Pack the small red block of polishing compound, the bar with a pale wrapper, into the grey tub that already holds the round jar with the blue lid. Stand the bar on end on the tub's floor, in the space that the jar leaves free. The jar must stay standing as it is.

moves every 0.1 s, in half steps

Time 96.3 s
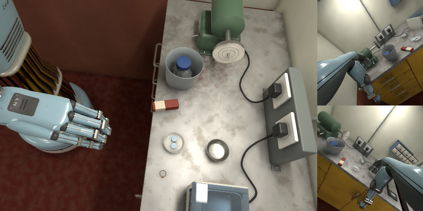C566 R460620292500600500599500488108t516523626i525655627m507655627r489656622l472656603e361609267 L471619403500600500401500512108t516477626i525345627m506345627r489344622l472344603e443595480

hold
Ri499500500m500498500
Ri497500500m499478502r500488503l500497502
Ri494500500m498444491r499453501l502470515
Ri493500500m500427472r500421478l507429508
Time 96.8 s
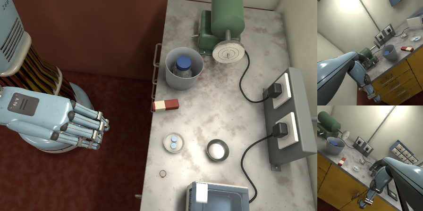C566 R460620292500600500599500488096t516523626i521655627m505616625r488625626l473638614e361609267 L471619403500600500401500512108t516477626i525345627m506345627r489344622l472344603e443595480

Ri494500500m502439455r501424450l509412473
Rr501455452l505439449
Rr502486471l502475457
Rm500497494r501498495l500498478
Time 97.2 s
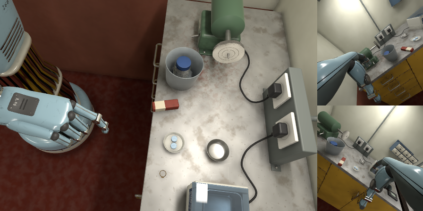C566 R460620292500600500599500488073t516523627i516655627m507570584r490564574l479561570e361609267 L471619403500600500401500512108t516477626i525345627m506345627r489344622l472344603e443595480

Rr501499497l501499492
Rl501500494e504508499
Rl501500497e516524497
Re526540495
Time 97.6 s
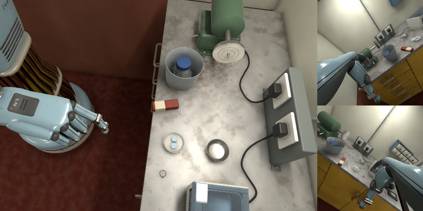C566 R460620292500600500599500488073t516523626i516655627m507569582r490563572l479561563e363611267 L472618403500600500401500512108t516477626i525345627m506345627r489344622l472344603e443595480

Rr500500499e533544497 Le502502499
Re538548499
Re541546503
Re544546506
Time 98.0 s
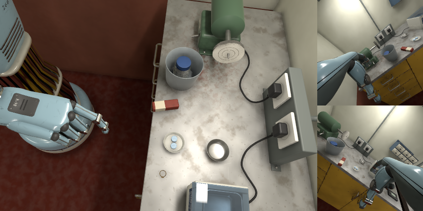C566 R460620292500600500599500488073t516523626i516655627m507569582r491563572l479561563e371622267 L472619403500600500401500512108t516477626i525345627m506345627r489344622l472344603e443595480

Re550546510
Re556546514
R501500502t500505500i500494500e550542516
R505506507501506497500t500509502i500488500e532530512
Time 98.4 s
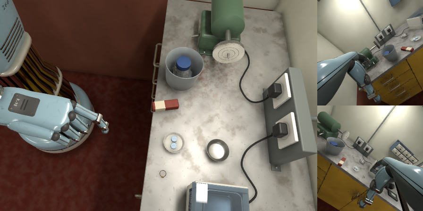C566 R460620292501600500599499487068t516525627i516652627m507569582r491563572l479561563e383632270 L472618403500600500401500512108t516477626i525345627m506345627r489344622l472344603e443595480

R511514513504512494500t500510501i500488500
R522522522509520490500t500510500i500488500
R531530527512528485500t500513500i500488500
R535532532511530483500t500509500i500488500
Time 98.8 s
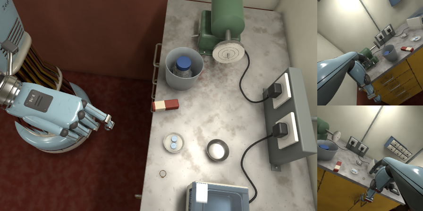C566 R465625297508599506596494472050t516537627i516638627m507569582r491563572l479561563e385637271 L471619403500600500401500512108t516477626i525345627m506345627r489344622l472344603e443595480

R535532532513530483500i500488500
R535532532513530483500i500495500
R533532535514532485500t500504498i500495500
R533532535514532485500t500507500
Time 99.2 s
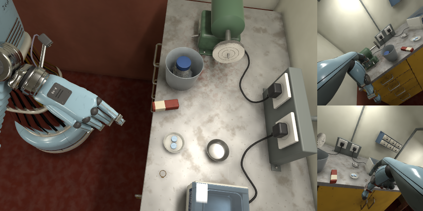C566 R475633305525596512583486446038t516543628i516627627m507569582r491563572l479561563e392643275 L471619403500600500401500512108t516477626i525345627m506345627r489344622l472344603e443595480

R533532535511530483500t500501500i500497500m500500499
R533532535511530483500t500503500i501494500m500499496r500499496l501500496
R533532535513530483500t500505500i500500501m500500499r500500499l501500500
R535532534514530485500t500505500i500501500r500500501
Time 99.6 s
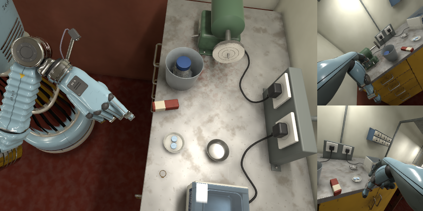C566 R483640313540591514566482427032t517548628i516623628m507569581r491562570l479561561e403649283 L471619403500600500401500512108t516477626i525345627m506345627r489344622l472344603e443595480

R535532534512530485500t500505500m500500501
R530528530510526486500t499500500i500500499r500501501
R524522527510522486500t499501500i500498500m500499497r500500497l501500498e532538555
R524522526510522486500t499501500i500499500m500499500r500500499l501500500e527578596 L498498501
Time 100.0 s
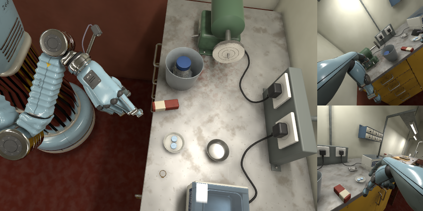C566 R490645319551585512550482415031t517549628i516624627m507569581r491563571l480561562e412656295 L472619403500600500401500512108t516477626i525345627m506345627r489344622l472344603e443595480

R527530529510526486500t500503500i500501500e524582610
R530540532512530485500r499500501e518560600
R534540530511530483500l500500501e514546595
R531542527511530483500e508540595
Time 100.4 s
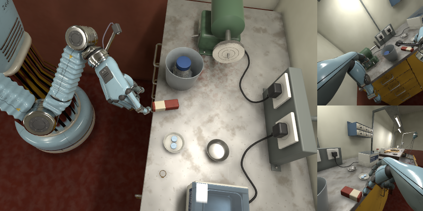C566 R498654326563577507526487404029t517552628i516625627m507569581r490563572l479561563e417671318 L471619403500600500401500512108t516477626i525345627m506345627r489344622l472344603e443595480

R528544524512530485500e501534589
R523542517510526486500e497524575
R514532510507518489500
R506520504504512494500
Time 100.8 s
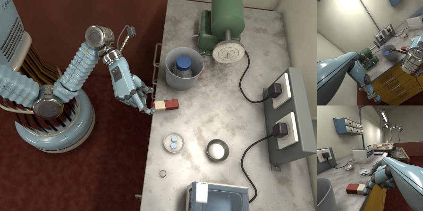C566 R503661329570571500508492401029t517552628i516625627m507569581r490563572l479561563e416677333 L471618403500600500401500512108t516477626i525345627m506345627r489344622l472344603e443595480

hold
hold
hold
hold
R504512499501500497500t499505499i500495500
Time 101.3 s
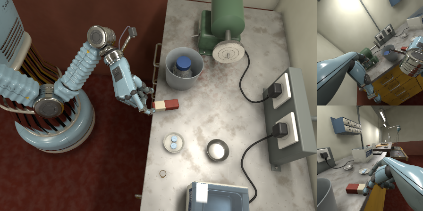C566 R503662329571571499507492401029t517552628i516625627m507569581r490563572l479561563e416677334 L471618403500600500401500512108t516477626i525345627m506345627r489344622l472344603e443595480

R508524499
R510534499t499505499i500495500
R511536500t500505499i500495500
R508528499t499505499i500495500
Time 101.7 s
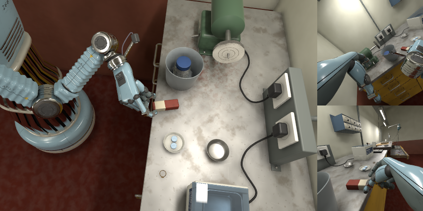C566 R505668329571570500507493400020t517558627i516620627m507569582r490563572l479561563e414679335 L471619403500600500401500512108t516477626i525345627m506345627r489344622l472344603e443595480

R504518501t499505499i500495500
R502508499t499505499i500495500
Rt499505499i500495500
Rt499505499i500495500
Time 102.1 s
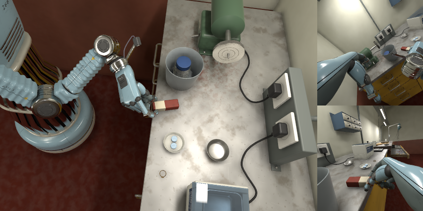C566 R506671329571570500507493400010t517565627i516613627m507569581r490563572l479561563e413679335 L471618403500600500401500512108t516477626i525345627m506345627r489344622l472344603e443595480

Rt499503501i500499500
Rt500507499i501490498m500499498r500500498l501500498
Rt501516497i503480496m501499496r500500496l501500496
Rt501522495i504473493
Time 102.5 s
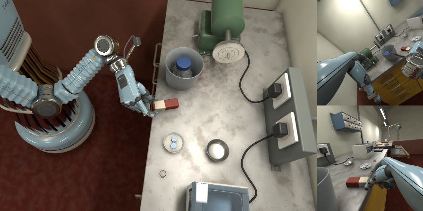C566 R506671329571570500507493400005t517568627i516610627m507569580r490563570l479561561e413679335 L471618403500600500401500512108t516477626i525345627m506345627r489344622l472344603e443595480

Rt501519496i504476494m501499496r500500496l501500496
Rt500516496i503478495r500500496l501500497
Rt499511497i502483497r500500496l501500497
R498496501t499509498i501486498r500500496l501500497
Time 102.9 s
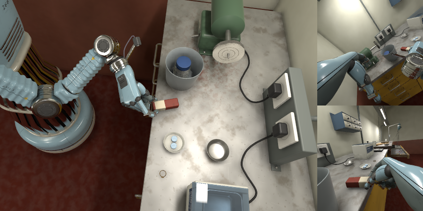C566 R506671329572570500507493400004t517570626i516611627m507569580r491562565l479561557e413679335 L471618403500600500401500512108t516477626i525345627m506345627r489344622l472344603e443595480

R497482497m500499496r500500496l500500497
R495464491498498501500i503485497r500500496l500500497
R493454492488490508500
R494452494480484515500r499501497l500501497
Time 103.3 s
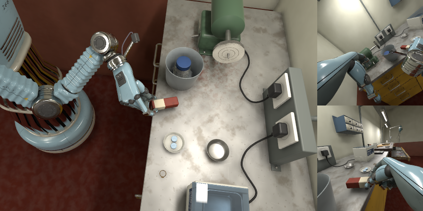C566 R505665328569572499510489401004t517570627i516611628m507569580r491562561l479562553e415678333 L471618403500600500401500512108t516477626i525345627m506345627r489344622l472344603e443595480

R497452492476480517500t499511498i502482496e506494492
R498450494474480516500t500514497i503479495m501499496r499502498e500502506
R499450496474480516500t500516496i504477494e503498503
R500452500474478517500t500518495i504474492r500502499e506494500
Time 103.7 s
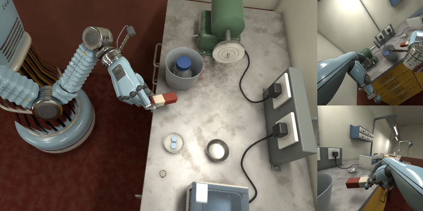C566 R504654326560580495528473408003t517570627i517611628m507568580r490563558l478563551e416676332 L471618403500600500401500512108t516477626i525345627m506345627r489344622l472344603e443595480

R501452502474478517500t500520494i504472491e512488492
R503452501476480517500t500521494i504470491
R505452502476480515500
R506452506474480516500
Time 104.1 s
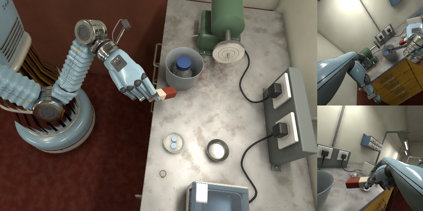C566 R505644326550586487546461420003t517570626i517611628m507569579r491564558l478563551e420672329 L472619403500600500401500512108t516477626i525345627m506345627r489344622l472344603e443595480

R508452510474480517500
R510456511476478517500
R514456514476478517500
R515456518476478517500
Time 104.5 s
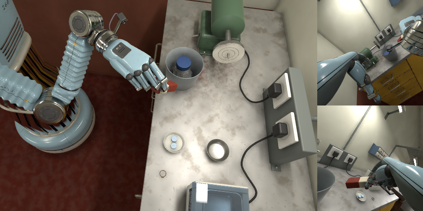C566 R507634328540589477564455438002t517571626i517611628m507568579r491564558l478563551e426665325 L471618403500600500401500512108t516477626i525345627m506345627r489344622l472344603e443595480

R518460521476480515500e524460483
R521464524474480516500
R523468528474478517500
R525474529476478517500
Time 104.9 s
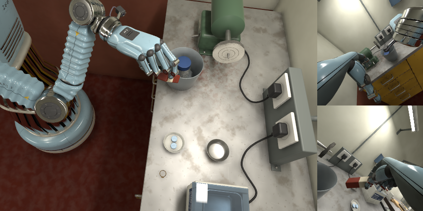C566 R511626333533588465579454459002t517571627i517611628m507568579r491564558l478563551e431656323 L471618403500600500401500512108t516477626i525345627m506345627r489344622l472344603e443595480

R526478533476478517500
R529482534476478517500
R530488536476480517500
R530494536476480515500
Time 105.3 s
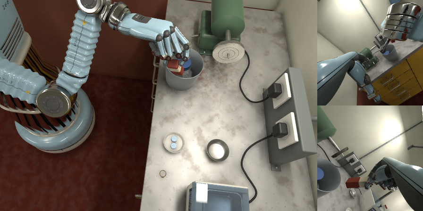C566 R517623340527584454590460480002t517571627i517611628m507568579r491564558l478563551e436648324 L471619403500600500401500512108t516477626i525345627m506345627r489344622l472344603e443595480

R530498536476478515500
R530500536476478517500
R530506536476478517500
R530510536476478517500
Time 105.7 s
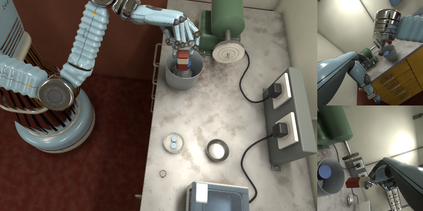C566 R524623348525577442596471502002t517571627i517611628m507568579r491564558l478563551e439642326 L471618403500600500401500512108t516477626i525345627m506345627r489344622l472344603e443595480

R526512533477480514500
R523512530479482514500
R516512522485486512500
R511506513491490505500
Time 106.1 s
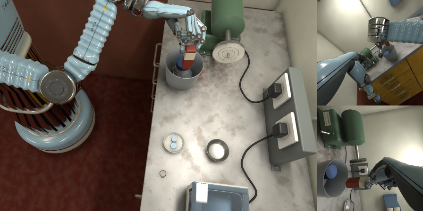C566 R530625354525570433597484519002t517571627i517611628m507568579r491564558l478563551e441638329 L472619403500600500401500512108t516477626i525345627m506345627r489344622l472344603e443595480

R504504505
hold
hold
hold
hold
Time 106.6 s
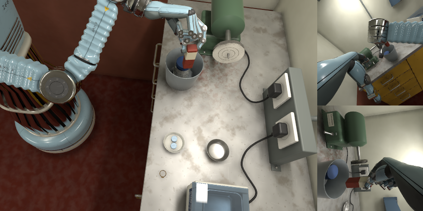C566 R530626355526569433597484521002t517571627i517611628m507568579r491564558l478563551e441638329 L472619403500600500401500512108t516477626i525345627m506345627r489344622l472344603e443595480

R499508498501500502500
R501520497501502504500
R499540498
R498556501
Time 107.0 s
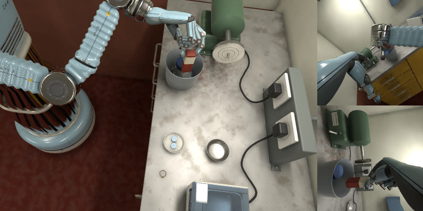C566 R530633354524570433597486520002t517571627i517611628m507568579r491564558l478563551e440640329 L472619403500600500401500512108t516477626i525345627m506345627r489344622l472344603e443595480

R500566500e483536489
R500572500
R497568499
R498558501
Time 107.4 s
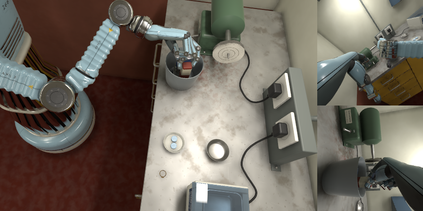C566 R530648354524570433597486520002t517571627i517611628m507568579r491564558l478563551e436649327 L472619403500600500401500512108t516477626i525345627m506345627r489344622l472344603e443595480

R500540500
R498528501
R498520501
R498514501
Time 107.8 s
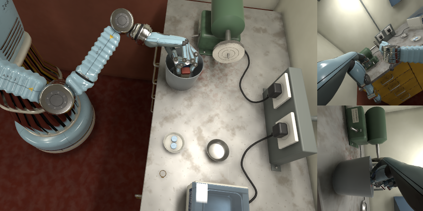C566 R530654354524570433597486520002t517571627i517611628m507568579r491564558l478563551e434653327 L471618403500600500401500512108t516477626i525345627m506345627r489344622l472344603e443595480

R500508500
hold
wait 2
R499502498t500510498i501484497m500499498
R499502498498500501500t501500500i500499500m500499500
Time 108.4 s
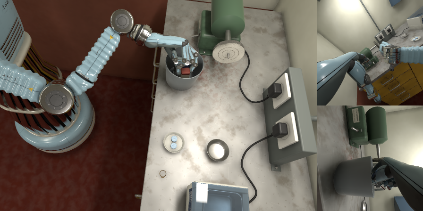C566 R530655354524570433597486520003t517571627i517611628m507568579r491564558l478563551e434653327 L471618403500600500401500512108t516477626i525345627m506345627r489344622l472344603e443595480

Rt500498499i500502500m500500499
Rt500496500i501504500m500500499
Ri501504500m500500499
Rt500498500
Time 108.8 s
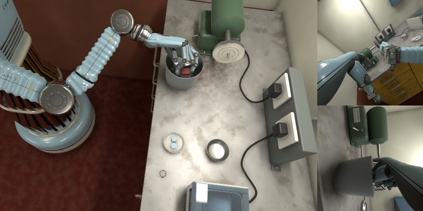C566 R531655354524570432597486520009t518566627i517615628m506569579r491564558l478563551e434653327 L471619403500600500401500512108t516477626i525345627m506345627r489344622l472344603e443595480

Rt499497500i500501500m500500501r500500502l500500502
Rr500497505l501498507
R499492503t499498500r500499508l501499504
R498480507t499498500i499500499m501500501r500500505l502499507
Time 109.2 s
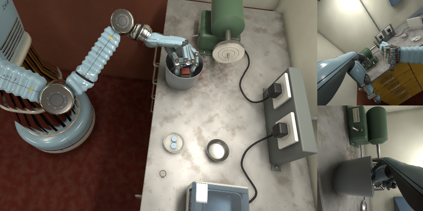C566 R530654354524570432597486520012t517564627i517616628m506569581r491562564l479561556e434653327 L472619403500600500401500512108t516477626i525345627m506345627r489344622l472344603e443595480

R498460511r500500503l501500505
R495436515r500500503l501500505
R487416511l501500503
R475408500r499500503e520454495
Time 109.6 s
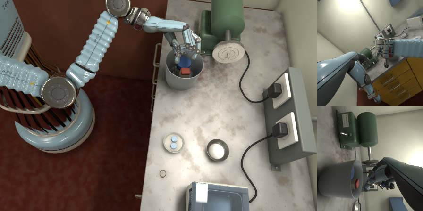C566 R528639357524570432597486520012t518564627i516616627m507569581r491562567l479561562e438647329 L472619403500600500401500512108t516477626i525345627m506345627r489344622l472344603e443595480

R465412485r499500503l501500501
R457424473
R460442472r500500503
R471462478r500501502
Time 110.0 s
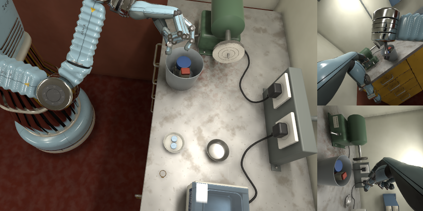C566 R521625352525570433597486520012t518564627i516616627m507569581r490562570l479561563e439640324 L471618403500600500401500512108t516477626i525345627m506345627r489344622l472344603e443595480

R485482486
R494494494m499500501
hold
hold
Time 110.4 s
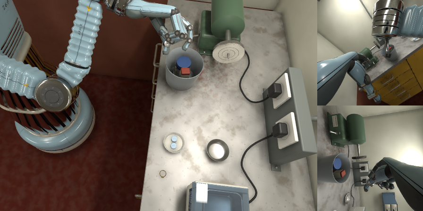C566 R519622351524570432597486520013t517563627i516616627m506569582r491563571l479561563e439639323 L471619403500600500401500512108t516477626i525345627m506345627r489344622l472344603e443595480

hold
hold
hold
Rm501500500
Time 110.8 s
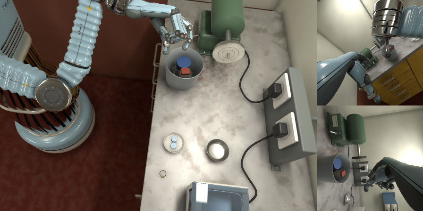C566 R519622351524570432597486520013t517563627i516616627m506569582r491563571l479561563e439639323 L471618403500600500401500512108t516477626i525345627m506345627r489344622l472344603e443595480

hold
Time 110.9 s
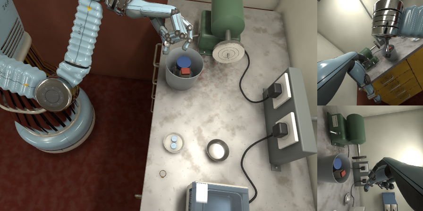C566 R519622351524570432597486520013t517563627i516616627m506569582r491563571l479561563e439639323 L471618403500600500401500512108t516477626i525345627m506345627r489344622l472344603e443595480

hold
hold
hold
hold
hold
hold
hold
Rt500499500m499500500
hold
hold
hold
hold
Rt499499500m501500500
hold
hold
Rt499500500
hold
hold
hold
hold
hold
hold
hold
hold
hold
hold
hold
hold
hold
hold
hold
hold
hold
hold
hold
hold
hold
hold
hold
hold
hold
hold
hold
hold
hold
Rt500499500
hold
hold
hold
Rt499500500
hold
hold
hold
hold
hold
hold
hold
Rt499500500
hold
hold
hold
hold
hold
hold
hold
hold
hold
hold
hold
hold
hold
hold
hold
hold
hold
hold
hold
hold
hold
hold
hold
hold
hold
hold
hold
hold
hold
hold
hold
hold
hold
Rt500499500
hold
hold
hold
Rt499500500
hold
hold
hold
hold
hold
hold
hold
hold
Rt499500500
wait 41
done
